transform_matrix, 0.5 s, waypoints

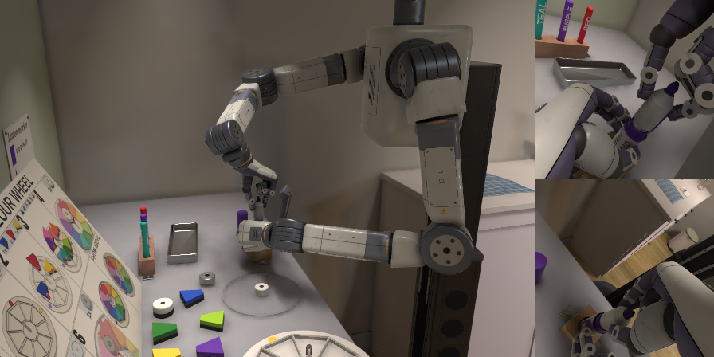R 408 6 151, 0 1 -100, -81 -59 -1, 9, tips 16 30 125, 16 65 125, 7 44 65, -10 41 58, -21 40 53. L 409 10 77, -13 -89 -44, -99 15 0, 23, tips 15 -28 124, 22 -66 125, 5 -66 125, -10 -43 56, -22 -41 51. Camera 386 1118 568, 0 -95 -30, -100 0 0
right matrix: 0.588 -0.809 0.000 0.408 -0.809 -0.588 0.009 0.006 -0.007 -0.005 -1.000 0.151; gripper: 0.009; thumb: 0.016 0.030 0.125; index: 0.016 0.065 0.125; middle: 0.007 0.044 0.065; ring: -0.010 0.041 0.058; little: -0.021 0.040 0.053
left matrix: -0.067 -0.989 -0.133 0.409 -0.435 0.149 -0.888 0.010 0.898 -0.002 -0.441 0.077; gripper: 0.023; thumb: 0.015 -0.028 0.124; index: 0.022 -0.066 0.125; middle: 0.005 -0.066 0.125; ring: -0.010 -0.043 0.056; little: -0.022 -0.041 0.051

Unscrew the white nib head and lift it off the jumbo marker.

right matrix: 0.988 -0.153 -0.003 0.408 -0.153 -0.988 0.002 0.006 -0.003 -0.001 -1.000 0.153; gripper: 0.000; thumb: 0.017 0.048 0.119; index: 0.017 0.048 0.120; middle: 0.007 0.045 0.064; ring: -0.011 0.042 0.056; little: -0.022 0.042 0.051
left matrix: -0.074 -0.989 -0.129 0.409 -0.437 0.148 -0.887 0.010 0.896 -0.009 -0.443 0.077; gripper: 0.009; thumb: 0.018 -0.068 0.104; index: 0.020 -0.042 0.116; middle: 0.005 -0.045 0.116; ring: -0.011 -0.042 0.056; little: -0.021 -0.040 0.053
